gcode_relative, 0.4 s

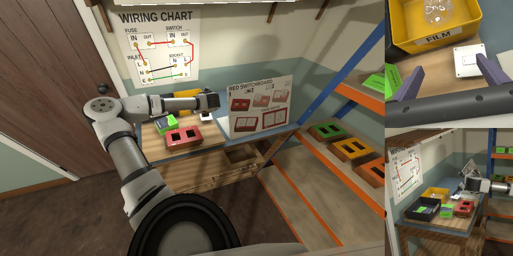R 812 -123 120, 66 6 -75, 10 -100 0, 92. Base. Camera 249 -9 601, 67 -8 -74, -12 -99 0

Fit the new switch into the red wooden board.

G91 G1 X4.6 Y-37.1 Z-3.9 A-0.1 B-0.5 C-0.6 S91.5
